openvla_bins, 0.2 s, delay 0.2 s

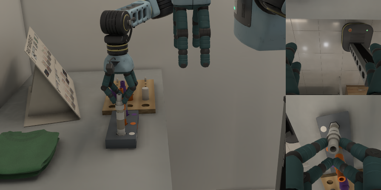R -64 6 1127, 5 93 36, -98 -3 21, 15, tips 19 -15 131, 19 16 131, -19 5 129, -19 -7 129. L 87 -83 703, 4 93 37, 2 -37 93, 112, tips 19 66 131, 19 -66 131, -19 -66 131, -19 66 131. Base. Camera 560, -4 -93 -37

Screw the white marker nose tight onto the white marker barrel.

132 130 123 132 207 159 1 128 128 128 128 128 128 128 128 128 128 128 128 128 128 128 128 128 128 255 128 128 128 128 128 128 128 128 128 128 128 128 128 128 128
